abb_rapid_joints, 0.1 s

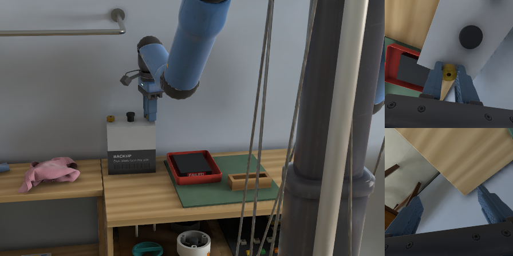R joints 7 19 90 0 -103 23, 568 -277 205, 10 -1 -99, 50 87 4, 94. L joints 10 31 68 0 -99 -84, 611 305 182, 0 0 -100, 96 27 0, 24. Torso joints 782. Base. Camera -1077 430 813, 92 -14 -37, -14 -99 3
T_ROB_R: MoveAbsJ [7.2,19.5,89.8,0.2,-103.3,22.8], vmax, fine, tool0;
T_ROB_R: g_MoveTo 94.0;
T_ROB_L: MoveAbsJ [9.7,30.9,67.9,0.0,-98.7,-83.8], vmax, fine, tool0;
T_ROB_L: g_MoveTo 24.4;
Set_torso [782.4];
Set_base [0.0,0.0,0.0];

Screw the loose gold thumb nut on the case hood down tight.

T_ROB_R: MoveAbsJ [7.2,19.4,89.9,0.2,-103.3,22.8], vmax, fine, tool0;
T_ROB_L: MoveAbsJ [9.7,30.8,68.1,0.1,-98.8,-111.7], vmax, fine, tool0;
T_ROB_L: g_MoveTo 15.6;
Set_base [-0.2,0.1,0.0];
